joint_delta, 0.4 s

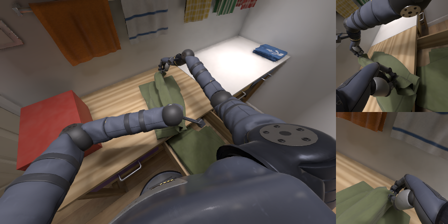R joints 50 29 -22 59 65 -55 -14, 736 -273 250, 16 35 -92, 94 23 26, 0, tips 16 47 121, 19 62 126, 4 58 125, -13 53 122, -27 55 109. L joints 64 -6 -89 103 30 -87 62, 371 -195 225, 6 7 -100, -75 66 0, 0, tips 21 -50 121, 30 -59 126, 4 -47 122, -12 -50 122, -27 -52 109. Torso joints 679. Base. Head -25 55. Camera 115 -30 725, 52 -24 -82, -42 -91 0

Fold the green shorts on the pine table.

R513491475582441475589500t503523487i501478491m501490495r500500500l500500500 L508534531554518460517500t499478487i490521491m500501499r500500500l500500500 B500500500
